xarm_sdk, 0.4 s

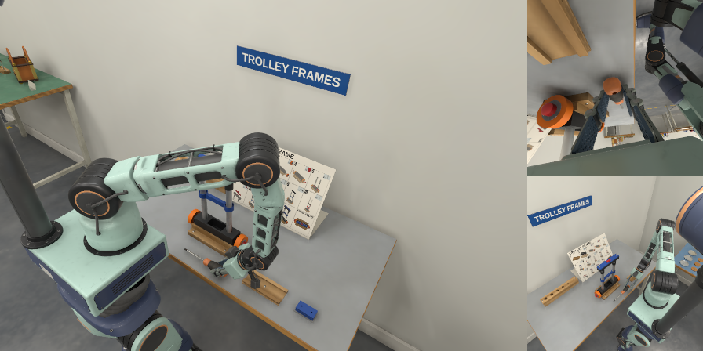R 284 -117 30, 6 64 -76, -100 -2 -9, 32. Base. Camera -261 -598 974, 69 41 -60, 55 -83 6
arm.set_servo_cartesian([284.3, -117.4, 29.9, -173.6, 39.8, -85.0])
arm.set_gripper_position(197)
base.move(0.0, 0.0, 0.0)

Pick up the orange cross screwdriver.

arm.set_servo_cartesian([287.2, -131.6, 76.2, -175.6, 37.7, -86.2])
arm.set_gripper_position(168)
base.move(0.0, 0.2, 0.0)
